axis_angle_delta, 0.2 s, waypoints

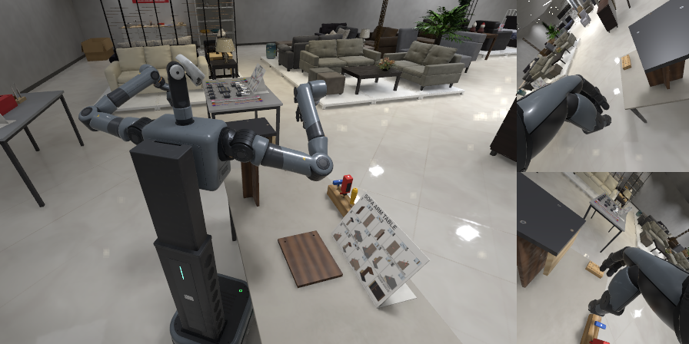R 502 -367 1270, 1 1 -100, 89 45 1, 64, tips 17 7 123, 27 87 124, 6 87 124, -16 87 121. L 490 340 1291, -1 -1 -100, -82 57 1, 10, tips 17 -34 123, 25 -60 125, 6 -60 125, -14 -61 121. Base. Camera -736 -540 1799, 79 26 -56, 30 -95 -1

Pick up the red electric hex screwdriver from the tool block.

right position: 0.9 -3.0 -3.0; rotation: 0.00 0.00 -1.00 9.5; gripper: 6.4; thumb: 0.0 0.0 0.0; index: 0.0 0.0 0.0; middle: 0.0 0.0 0.0; ring: 0.0 -0.1 0.0
left position: 0.0 -0.1 0.0; rotation: 0.98 -0.16 0.13 0.1; gripper: 1.0; thumb: 0.0 0.0 0.0; index: 0.0 0.0 0.0; middle: 0.0 0.0 0.0; ring: -0.1 -0.1 0.0
base: 0.0 0.0 0.0
